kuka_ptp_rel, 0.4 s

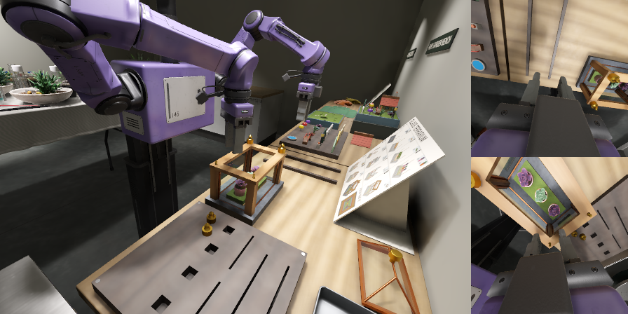R joints 134 37 62 118 -32 -91 37, 403 -100 167, 0 1 -100, 85 -52 0, 38. L joints 161 27 17 104 -10 -80 47, 483 257 201, 0 -1 -100, 2 -100 1, 38. Torso joints 747. Base. Camera 689 -560 392, -47 77 -43, 84 54 7

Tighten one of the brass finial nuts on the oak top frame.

R: PTP_REL {A1 -9.73, A2 15.44, A3 -0.70, A4 1.85, A5 -12.33, A6 -3.24, A7 -36.09}
L: PTP_REL {A1 -0.09, A2 0.09, A3 -0.06, A4 -0.08, A5 -0.05, A6 0.01, A7 -0.11}
